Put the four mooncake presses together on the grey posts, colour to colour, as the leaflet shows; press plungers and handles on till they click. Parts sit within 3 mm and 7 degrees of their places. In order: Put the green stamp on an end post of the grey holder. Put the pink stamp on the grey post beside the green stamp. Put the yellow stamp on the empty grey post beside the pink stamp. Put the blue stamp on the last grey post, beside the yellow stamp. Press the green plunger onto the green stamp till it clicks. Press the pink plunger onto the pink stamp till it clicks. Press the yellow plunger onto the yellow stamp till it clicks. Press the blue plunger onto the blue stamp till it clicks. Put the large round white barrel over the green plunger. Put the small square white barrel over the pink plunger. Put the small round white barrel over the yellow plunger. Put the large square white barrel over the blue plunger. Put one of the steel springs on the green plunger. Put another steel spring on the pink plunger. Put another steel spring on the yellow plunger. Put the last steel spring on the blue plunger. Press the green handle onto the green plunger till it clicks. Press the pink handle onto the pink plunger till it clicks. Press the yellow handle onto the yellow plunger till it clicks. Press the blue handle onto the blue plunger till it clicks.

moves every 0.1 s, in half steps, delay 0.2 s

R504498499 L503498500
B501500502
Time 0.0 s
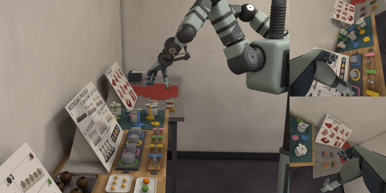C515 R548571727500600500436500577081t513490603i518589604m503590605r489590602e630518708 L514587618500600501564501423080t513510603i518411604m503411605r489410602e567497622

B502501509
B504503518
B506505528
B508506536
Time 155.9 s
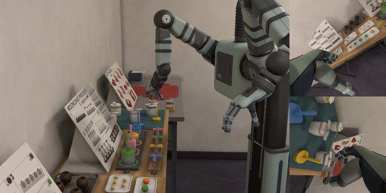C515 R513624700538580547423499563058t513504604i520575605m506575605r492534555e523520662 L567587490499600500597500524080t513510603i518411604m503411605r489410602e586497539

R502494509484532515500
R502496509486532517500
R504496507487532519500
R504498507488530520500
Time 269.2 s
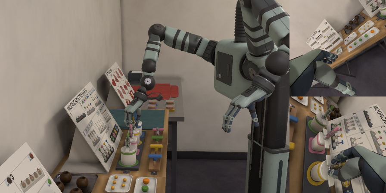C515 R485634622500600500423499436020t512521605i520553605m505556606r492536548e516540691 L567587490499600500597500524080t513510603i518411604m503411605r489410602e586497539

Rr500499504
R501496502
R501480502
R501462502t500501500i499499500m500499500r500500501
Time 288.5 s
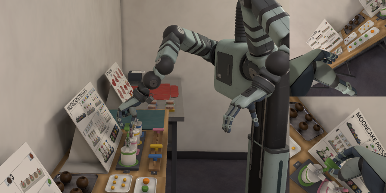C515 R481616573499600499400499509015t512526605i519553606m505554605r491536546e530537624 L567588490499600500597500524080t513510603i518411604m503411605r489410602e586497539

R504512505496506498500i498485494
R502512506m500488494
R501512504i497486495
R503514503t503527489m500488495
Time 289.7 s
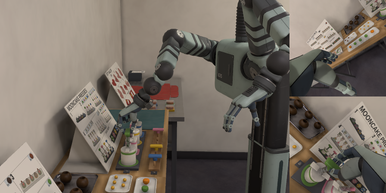C515 R481622573499600497401500512014t512526605i520552605m505553604r491536546e529541623 L568587490499600500597501524080t513510603i518411604m503411605r489410602e586497539

R503520503
R503508503
R504496502
R503488503
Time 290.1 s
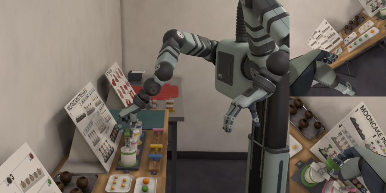C515 R481622573500600497401500512014t512525605i520552605m505552604r491536546e529541623 L567588490499600500597501524080t513510603i518411604m503411605r489410602e586497539

R504484505
R505484503
R505490503
hold
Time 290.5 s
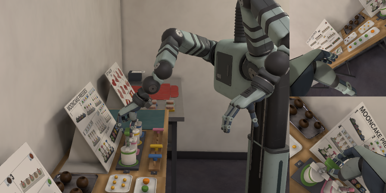C515 R481621573500600497401501512014t512526605i520552605m505553604r491536546e529539624 L567588490500600500597500524080t513510603i518411604m503411605r489410602e586497539

hold
hold
R500508503t503525490i498488496m500489496
R500514503t502518494i499491497m500492497
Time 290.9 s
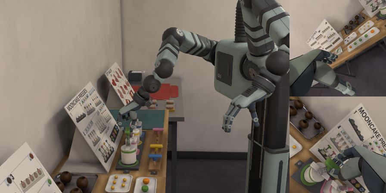C515 R481620573500600497401501512014t512526605i520552605m505553604r491536546e529539624 L567588490499600500597500524080t513510603i518411604m503411605r489410602e586497539

R500510503t501506498i500497499m500497499
Rt500499500i500501500m499500500
Rm499501500
Ri500501500m500501500
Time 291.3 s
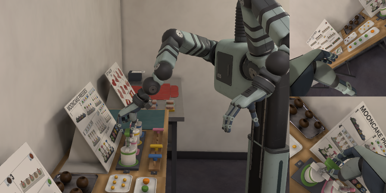C515 R480622573500600497401501512017t512524605i520553605m505553605r491536546e529541623 L567587490499600500597501524080t513510603i518411604m503411605r489410602e586497539

Rt500500499i500501500m500501500
Rt500498500i500503500m500503500
Rt500493500i500506500m500507500r500499503
Rt501492500i500508500m500509500r500499504
Rt501495500m500506501r501499504
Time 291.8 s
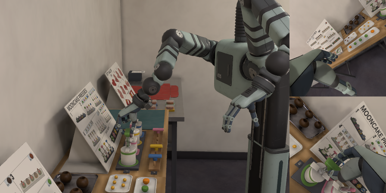C515 R480622573501600497401501512024t512521605i520557606m505558605r491536547e529541623 L567588490499600500597500524080t513510603i518411604m503411605r489410602e586497539

Rm500502501r501499505
Rr500499504
R503496503r500499504
R502482506500502500500
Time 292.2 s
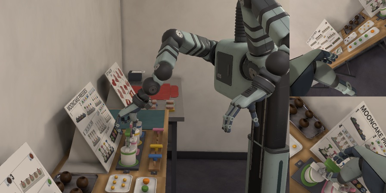C515 R480622573501600497401501512035t512515605i520563606m505563606r492534553e529541623 L567588490499600500597500524080t513510603i518411604m503411605r489410602e586497539

R503466510500504500500t500501500
R508452519500510500500
R515450531500516500500
R522460546500524500500
